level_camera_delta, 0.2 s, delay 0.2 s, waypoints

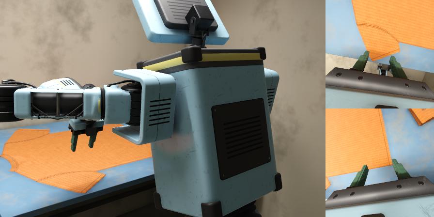R 52 464 1473, -31 88 35, 76 2 64, 67. L -254 476 1113, -19 95 23, 78 1 63, 58. Base. Camera 1437, 2 27 96, 100 -8 0

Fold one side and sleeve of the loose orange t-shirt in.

R495608502501500500483 L512600481504500502494 B500500500
